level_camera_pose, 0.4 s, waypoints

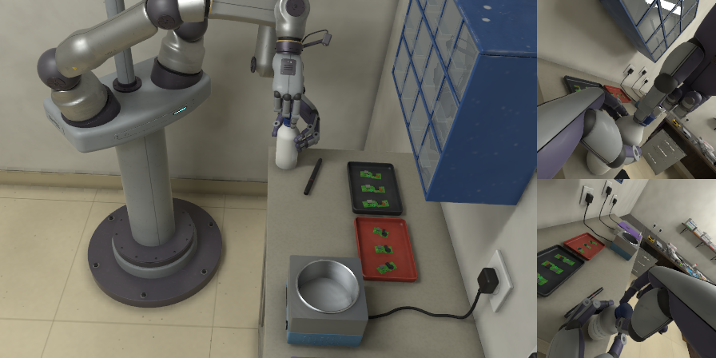R 94 805 1033, 1 100 -2, -7 -2 -100, 3, tips 16 32 136, 24 71 138, 5 32 79, -11 27 70. L 93 859 1028, -47 25 -84, -87 1 49, 45, tips 17 -20 137, 25 -80 138, 6 -83 138, -15 -84 134. Camera 952, 4 70 71, 100 -5 0
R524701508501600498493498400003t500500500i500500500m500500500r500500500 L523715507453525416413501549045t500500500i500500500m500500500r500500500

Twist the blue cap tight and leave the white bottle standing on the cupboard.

R523701508501600498493498400007t500496500i500503500 L523716507453525416413501549031t497472493i500516496m500505498r499503500
